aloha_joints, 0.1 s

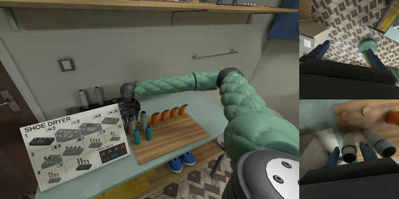R joints 86 61 -97 116 -96 82 -115, 683 -308 125, 0 0 -100, -16 -99 0, 59. L joints 20 116 -7 103 117 -97 8, 528 693 539, 0 0 -100, 0 -100 0, 110. Torso joints 685. Base. Head -35 33. Camera 132 -50 665, 68 -49 -54, -58 -81 0
[0.341, 2.029, -0.123, 1.790, 2.050, -1.700, 0.144, 1.00, 1.506, 1.056, -1.687, 2.019, -1.680, 1.430, -2.004, 0.54, 0.685, 0.000, 0.000, 0.000, -0.619, 0.570]

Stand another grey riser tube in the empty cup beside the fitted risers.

[0.343, 2.028, -0.125, 1.791, 2.049, -1.700, 0.144, 1.00, 1.502, 1.054, -1.713, 2.016, -1.697, 1.401, -2.001, 0.54, 0.685, 0.000, 0.000, 0.000, -0.618, 0.570]
